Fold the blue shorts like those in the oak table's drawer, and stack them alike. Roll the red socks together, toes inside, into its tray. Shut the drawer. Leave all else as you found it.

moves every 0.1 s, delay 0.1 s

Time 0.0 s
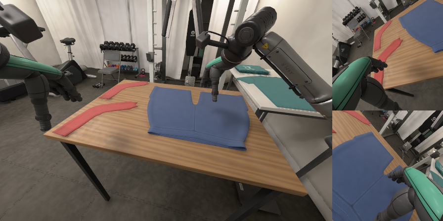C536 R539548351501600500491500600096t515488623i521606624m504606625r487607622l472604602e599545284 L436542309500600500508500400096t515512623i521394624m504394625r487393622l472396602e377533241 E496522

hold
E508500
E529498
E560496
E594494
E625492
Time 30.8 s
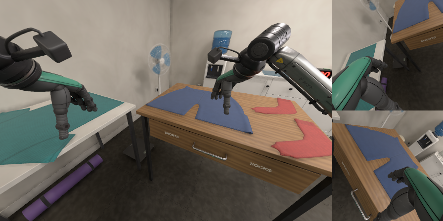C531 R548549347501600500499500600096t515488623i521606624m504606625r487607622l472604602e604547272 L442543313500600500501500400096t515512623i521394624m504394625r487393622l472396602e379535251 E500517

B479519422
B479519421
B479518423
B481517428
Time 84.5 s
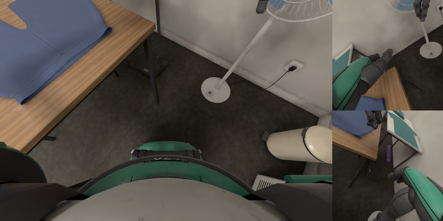C571 R537536328500600501442500582096t515488623i521606624m504606625r487607622l472604602e611538279 L472535336500600500450500413000t564404580i523420605m505416611r487422605l468432591e389506272 E500557

B537488537
B536488536
B534489533
B531489531
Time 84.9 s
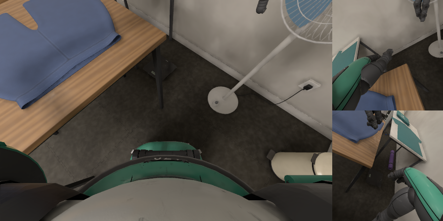C571 R537536328500600501442500582096t515488623i521606624m504606625r487607622l472604602e611538276 L472535336500600500450500413000t564404580i523420605m505416611r487422605l468432591e389506272 E500557

B528490528
B526491526
B523492523
B520493520
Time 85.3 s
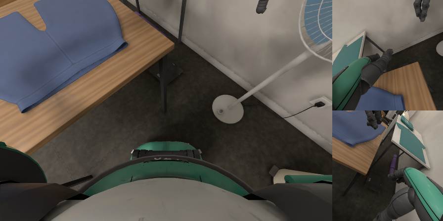C571 R537536328500600501442500582096t515488623i521606624m504606625r487607622l472604602e611538278 L472535336500600500450500413000t564404580i523420605m505416611r487422605l468432591e389506272 E500557

B517494517
B514495514
B511496510
B507497507
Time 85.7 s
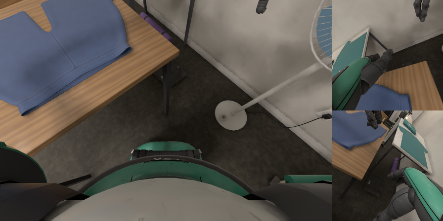C571 R537537328500600500442500582096t515488623i521606624m504606625r487607622l472604602e611538276 L472535336500600500450500413000t564404580i523420605m505416611r487422605l468432591e389506272 E500557

B504499504
hold
hold
hold
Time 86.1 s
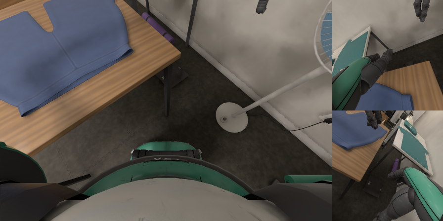C571 R537536328500600501442500582096t515488623i521606624m504606625r487607622l472604602e611538276 L472535336500600500450500413000t564404580i523420605m505416611r487422605l468432591e389506272 E500557

hold
hold
E508493
E532474
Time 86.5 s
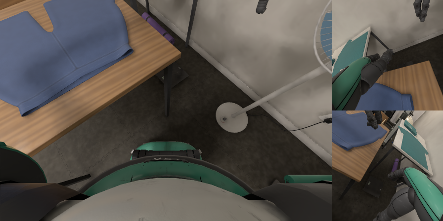C571 R537537328500600501442500582096t515488623i521606624m504606625r487607622l472604602e611538276 L472535336500600500450500413000t564404580i523420605m505416611r487422605l468432591e389506272 E500557

E565447
E594423
E606413
E597420
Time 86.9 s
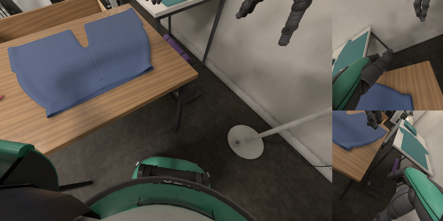C559 R559540313500600500464500593096t515488623i521606624m504606625r487607622l472604602e618541244 L498538337500600500431500428000t564404580i523420605m505416611r487422605l468432591e402509294 E515545

E568444
hold
hold
hold
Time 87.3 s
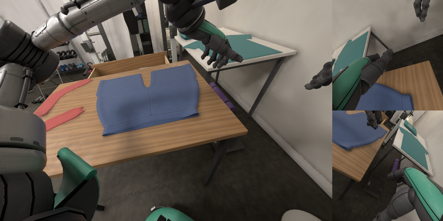C544 R579544290501600500491500600096t515488623i521606624m504606625r487607622l472604602e617546208 L527543330500600500413500450000t564404580i523420605m505416611r487422605l468432591e423514316 E531532

hold
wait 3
Lt505506504i500498505m500499501
Lt512531520i499492514m500495505r500498503l500499501
Lt500562538i498480518m500488510r500489511l501492509
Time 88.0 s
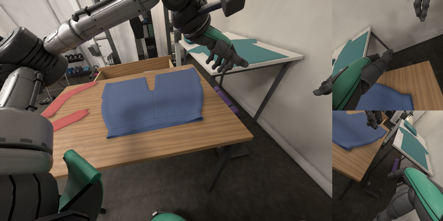C543 R580545290501600500492500600096t515488623i521606624m504606625r487607622l472604602e616547206 L527543330500600500413500451000t567408582i523418608m505415612r487422606l468432591e424514316 E531531

Lt466585540i498481514m499482512r501483514l502477513
Lt446577524m499484508r501479511l503467508
Lt455547507r501483505l503475501
Lt473523497i500498499m500497501l502491498
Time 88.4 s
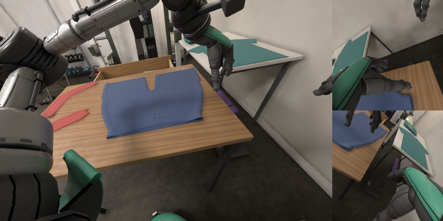C543 R580545290501600500492500600096t515488623i521606624m504606625r487607622l472604602e616547206 L527543330500600500413500451092t527503625i521397625m504394625r488397621l471398603e424514316 E531531

Ll501498499
Lt494505498
Ll501499500
Lt499501500l500499500
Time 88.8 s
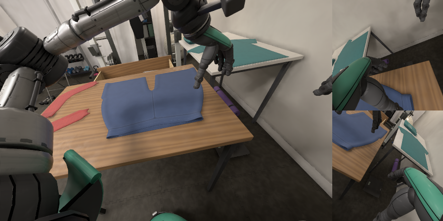C543 R580545290501600500492500600096t515488623i521606624m504606625r487607622l472604602e616547206 L527543330500600500413500451096t516512623i521395624m504394625r488393621l472396602e424514316 E531531

hold
hold
hold
L497501505500501500500t500498500i500503501m500502500r500501500l500501501
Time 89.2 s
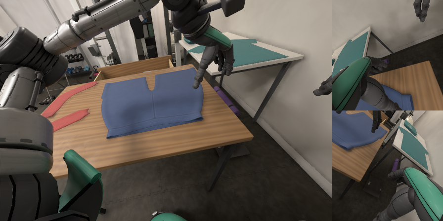C543 R580545290501600500492500600096t515488623i521606624m504606625r487607622l472604602e616546206 L527543330500600500413500451096t515513623i521395624m504394625r488393621l472396603e424514316 E531531

L494503512500502500500t500493501i500512501m500507500r500507500l500505503
L491506520500503500500t500488501i500517501m500512500r500512500l500509505
L488508526500504500500t500485501i500514501m500512500r500512500l500508504
L486510531500504500500t500486500i500513500m500512500r500512500l501509504
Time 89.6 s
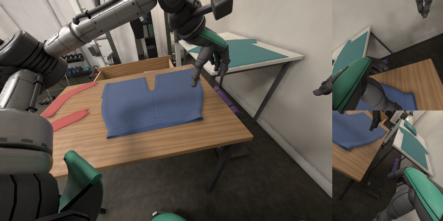C543 R580545290501600500492500600096t515488623i521606624m504606625r487607622l472604602e616547206 L525545335500600500411500454082t515503624i521409625m504403625r488403622l472403606e421517316 E531531

L484511534500505500500t500487500i500506500m500512500r500512500l501509502
L484511536500505500500t500493500i500505500m500511500r500511500l500511501
L483511537500505500500t500495500i500502500m500505500r500505500l500506500
L483512537500505500500t500497500i500503500m500500501r500503500l500503500e495506499
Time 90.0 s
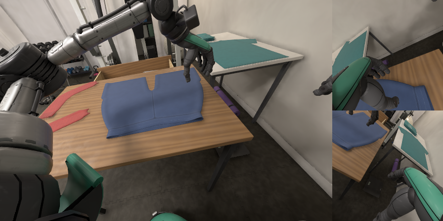C543 R580545290501600500492500600096t515488623i521606624m504606625r487607622l472604602e616547206 L518550349500600499408500460056t515489624i521418625m504418625r488417622l473416609e418522316 E531531

L484512536500506500500t500485499i500509500m500502500
L484511536501506500500t500497500i500502500m500501500
L484511536501506500500t500502500i500498500m500502499
L483512536500505500500m500501500
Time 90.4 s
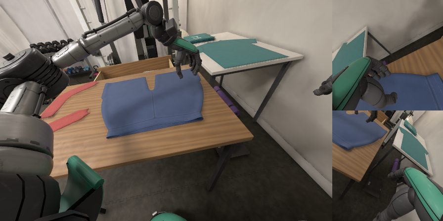C543 R580545290501600500492500600096t515488623i521606624m504606625r487607622l472604602e616546206 L511555364500600500406500467045t515481624i521423625m504419625r488419622l473417609e419524316 E531531

L484512536500505500500
L484512536500505500500
L484511536501506499500
L483512536500505500500e516502506
